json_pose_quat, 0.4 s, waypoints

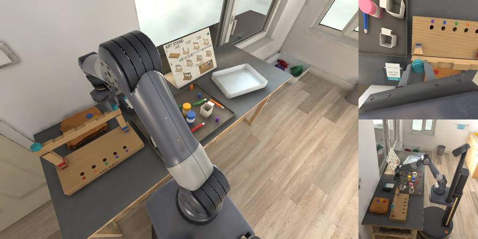R 581 128 235, 0 0 -100, -48 88 0, 30. Base. Camera 5 116 784, 51 -31 -80, -52 -86 0
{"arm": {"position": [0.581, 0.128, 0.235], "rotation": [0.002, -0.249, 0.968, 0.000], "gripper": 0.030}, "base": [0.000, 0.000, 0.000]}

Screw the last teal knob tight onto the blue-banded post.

{"arm": {"position": [0.582, 0.128, 0.234], "rotation": [0.001, -0.250, 0.968, 0.000], "gripper": 0.045}}
